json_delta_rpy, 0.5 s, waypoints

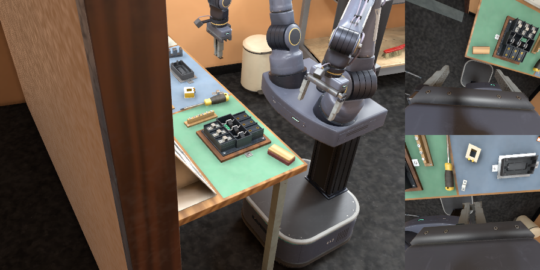R 336 -259 1027, 0 0 -100, 0 -100 0, 11. L 309 272 1092, 19 -7 -98, 19 -98 11, 110. Base. Camera 1171 1066 1915, -38 -66 -64, -87 50 0

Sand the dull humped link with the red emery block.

{"right": {"position": {"x": 0.5, "y": 0.4, "z": -0.2}, "grip": 0.00}, "left": {"position": {"x": 9.3, "y": 6.2, "z": -25.0}, "rotation": {"roll": -4.7, "pitch": 1.9, "yaw": 4.6}}, "base": {"forward": 0.1, "left": 0.2, "turn_left": 0.0}}
